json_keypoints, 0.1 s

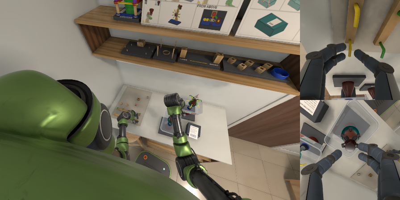R 484 29 323, 0 -1 -100, -80 60 0, 32, tips 0 -25 145, 12 24 147, -12 24 147. L 379 339 58, 15 -27 -95, 96 25 8, 16, tips 0 17 145, 12 -16 146, -12 -16 147. Base. Camera 95 35 1019, 48 26 -83, 48 -88 0
{"right": {"points": [484.1, 30.4, 443.1, 504.6, 13.8, 323.2, 462.6, 45.1, 323.1], "thumb": [0.0, -25.4, 145.4], "index": [11.5, 24.1, 146.6], "middle": [-11.5, 24.1, 146.6]}, "left": {"points": [361.2, 372.0, 171.5, 396.5, 343.7, 59.0, 362.0, 334.7, 56.1], "thumb": [0.0, 16.9, 145.2], "index": [11.5, -16.1, 146.5], "middle": [-11.5, -16.0, 146.9]}, "base": [0.0, 0.0, 0.000]}

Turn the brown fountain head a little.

{"right": {"points": [484.0, 30.3, 443.2, 504.7, 13.6, 323.2, 462.4, 45.1, 323.1], "thumb": [0.0, -25.2, 145.0], "index": [11.5, 24.4, 146.6], "middle": [-11.5, 24.4, 146.6]}, "left": {"points": [361.3, 372.0, 171.4, 394.4, 343.1, 58.6, 364.5, 335.3, 56.1], "thumb": [0.0, 12.9, 145.2], "index": [11.5, -12.1, 146.5], "middle": [-11.5, -11.0, 146.9]}, "base": [0.1, 0.0, 0.000]}
